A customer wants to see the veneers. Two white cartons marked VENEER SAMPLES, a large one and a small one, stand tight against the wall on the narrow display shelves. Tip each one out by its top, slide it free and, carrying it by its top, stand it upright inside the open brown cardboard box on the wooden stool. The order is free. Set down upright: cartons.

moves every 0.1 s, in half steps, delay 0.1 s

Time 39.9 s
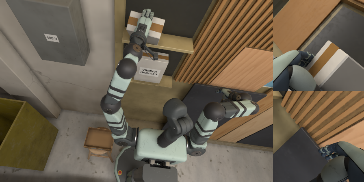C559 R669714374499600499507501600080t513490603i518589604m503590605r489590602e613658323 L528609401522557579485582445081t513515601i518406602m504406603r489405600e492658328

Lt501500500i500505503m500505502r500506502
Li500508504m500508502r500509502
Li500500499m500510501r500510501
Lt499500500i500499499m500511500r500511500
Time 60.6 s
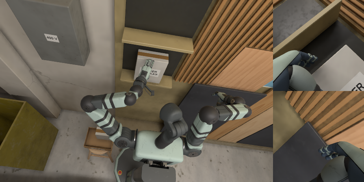C559 R668727374499600499507501600080t513490603i518589604m503590605r489590602e613669323 L546685402537561571485579440081t513515601i517407603m503406603r490405599e463692342

R500542497e501542502 Le512528496
R500542497e500542500 Le512528496
R500540497e500542500 Le512528496
R499538496e500542500 Le513528498
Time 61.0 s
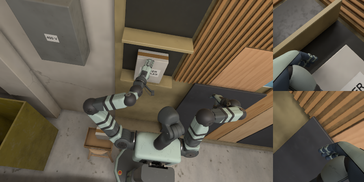C559 R668735374499600499507501600080t513490603i518589604m503590605r489590602e613678324 L546685402537561570485579440081t513515601i517407603m503406603r490405599e465698341

R500536497e500540500 Le515526497
R500532497e500536500 L499500496e512524496
R499526498e500530500 Le510518497
R499522498e500524503 L500500497e509514499
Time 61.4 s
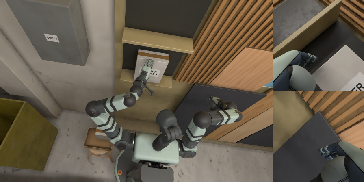C559 R668743374499600499507501600080t513490603i518589604m503590605r489590602e613686323 L546685401537561570485579440081t513515601i517407603m503406603r490405599e467704340

R500516497e500518503 L500500497e507510500
R500510497e501512502 Le506508501
hold
hold
